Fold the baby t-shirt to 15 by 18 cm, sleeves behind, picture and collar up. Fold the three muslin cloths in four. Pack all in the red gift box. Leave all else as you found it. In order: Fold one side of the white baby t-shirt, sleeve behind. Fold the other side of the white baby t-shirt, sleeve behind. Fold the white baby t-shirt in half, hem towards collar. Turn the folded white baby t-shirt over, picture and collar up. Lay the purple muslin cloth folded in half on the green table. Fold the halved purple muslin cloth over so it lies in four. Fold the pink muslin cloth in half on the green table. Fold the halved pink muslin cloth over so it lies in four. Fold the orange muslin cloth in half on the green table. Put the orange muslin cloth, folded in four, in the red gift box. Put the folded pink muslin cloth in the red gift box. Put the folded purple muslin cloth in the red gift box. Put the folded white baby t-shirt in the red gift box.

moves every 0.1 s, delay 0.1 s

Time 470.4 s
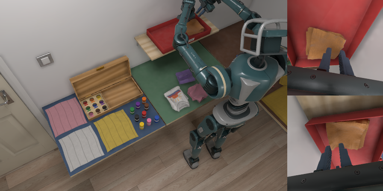C557 R601782609460591507549528417020e676749555 L580782597513591538451472582020e556746504

R503499489 L503498490499501499500
R506497478498500499500 L506497479498501498500
R510495466497500498500 L509495467497501498500
R512495458495501498500 L511495459497501497500
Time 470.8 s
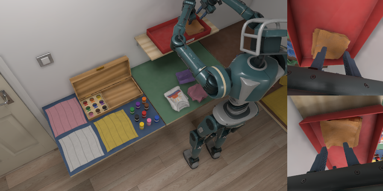C557 R602781603461592505549526417044e682750557 L582781591515592537451475583046e553746502

R513497455495501498500 L511496456496501497500e475497476
R512499455495501498500 L511498456496502497500e478496477
R511500454495501499500 L511499457496502497500
R511501454495501498500e520502502 L510500457495502497500
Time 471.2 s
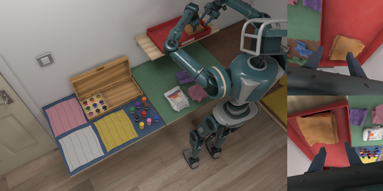C557 R607779584463593500548519415047e694752560 L586779572519593532452480585058e542745492

R511504454494501498500e515502502 L510503457495502497500
R511508454494502498500e515504501 L511507456496502496500
R510514454495502498500 L511514456496502496500
R510518455495502498500 L509519457495503497500
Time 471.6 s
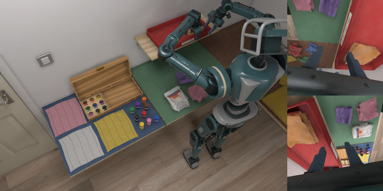C557 R611782565465594495546512412047e702754560 L591782553524593526453488588058e534747483

R508520458495502499500 L508521461496503497500e487508479
R507524462495502499500 L507525464496502497500
R505527467496501499500 L505526470497502498500
R504531471496501499500 L503530475497502498500
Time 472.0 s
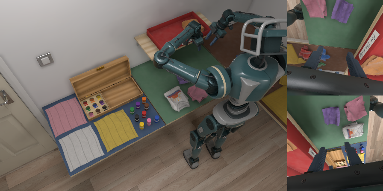C557 R614791547467594490543506410047e705758561 L593791537528594520456494590058e528751473

R503535475497502499500 L502535479498502498500
R502538477497502499500 L501539481498502498500
R502543478497501500500 L500543482498502498500
R502546481498501500500 L500546483498502499500e496518487
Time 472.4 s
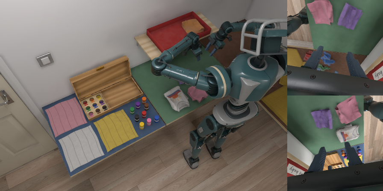C557 R615807537467594487541502409047e706766560 L594807528531594516458498591058e525759467

R501546484498502500500 L501547485499502499500e498516490
R499546487 L502546486499502499500
R497546490499501500500 L503546486
R496543494500502500500 L504544486500502500500
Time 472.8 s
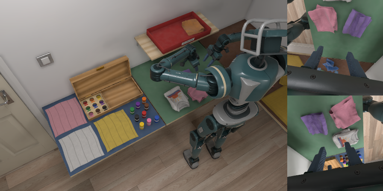C557 R615827530467593486539500408047e707778558 L594827522533593514461500592058e523767462

R495543495 L505544486
R495544495500502500500e495520493 L505544486500502500500
R496544496e496519493 L505544488
R496544497e495521491 L504544489500501500500
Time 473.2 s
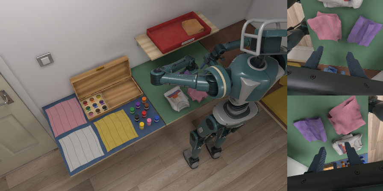C557 R613846528467593487537500407047e705787555 L596846516534593513463500593058e524775460

R497544498500501501500e497521490 L503544492
R499545499 L502545496
R500546500 L501546499
R500544500 L500544499e509518507
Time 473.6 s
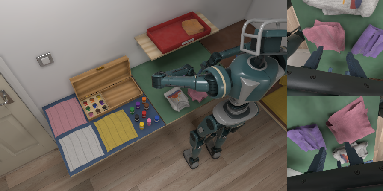C557 R612866527466593487536500407047e703796551 L598866513534593513464500593058e527784461

R500535500 L500535499
R500524500 L500524500
R500512500 L499512501
hold
